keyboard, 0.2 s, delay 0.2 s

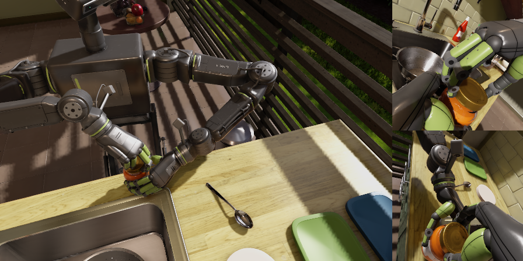R -178 587 435, -2 100 0, 95 2 -31, 52, tips 14 13 124, 24 80 125, 6 80 125, -10 42 56, -22 42 51. L -188 640 435, -91 37 16, 17 0 99, 59, tips 14 -9 124, 21 -81 126, 4 -84 125, -12 -86 121, -27 -82 109. Camera 706, 0 73 69, 100 1 0

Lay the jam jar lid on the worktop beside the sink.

R> r3 q1 x14 L> x15
